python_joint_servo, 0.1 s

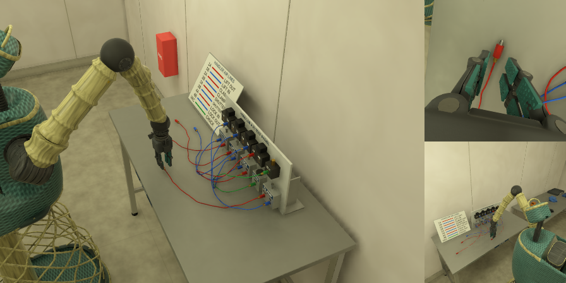R joints 139 7 13 120 -36 -24 -52, 626 -153 53, 1 -1 -100, 100 1 1, 29. Torso joints 646. Base. Camera 4 -1569 1368, 42 67 -61, 85 -53 0
arm.servo_j([2.426, 0.115, 0.228, 2.100, -0.628, -0.419, -0.899])
arm.gripper.move(0.029)
torso.move(0.646)
base.move(0.000, 0.000, 0.000)

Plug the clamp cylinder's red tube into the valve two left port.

arm.servo_j([2.399, 0.101, 0.217, 2.096, -0.633, -0.388, -0.890])
